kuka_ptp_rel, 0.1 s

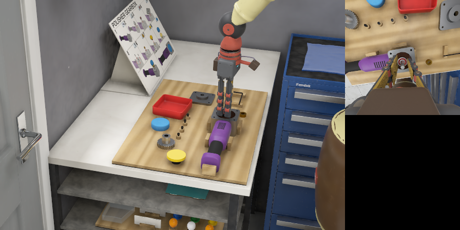R joints 10 6 33 104 0 36 0, 505 -88 90, 0 0 -100, -18 -98 0, 30. Torso joints 258. Base. Camera 385 1549 943, 15 -87 -48, -98 -19 2

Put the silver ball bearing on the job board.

PTP_REL {A1 0.00, A2 -0.55, A3 -0.45, A4 0.11, A5 0.00, A6 0.87, A7 0.00}
GRIP(18.3)
